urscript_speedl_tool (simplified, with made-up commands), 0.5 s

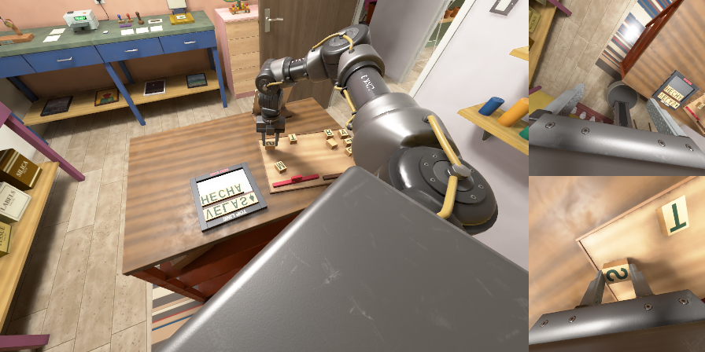R 21 577 629, 0 100 0, 100 0 -4, 42. L -549 177 166, 0 100 1, 73 0 69, 110. Base. Head -43 53. Camera 1491, -1 79 61, 100 1 0

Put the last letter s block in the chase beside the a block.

right: speedl(in_tool([-0.100, -0.038, -0.065, 0.00, 0.00, 0.54]), a=5)
right: rq_move(175)
left: speedl(in_tool([0.000, 0.000, 0.000, 0.00, 0.00, 0.00]), a=5)
left: rq_move(0)
set_base([0.000, 0.000, 0.000])
set_head([0.00, 0.00])
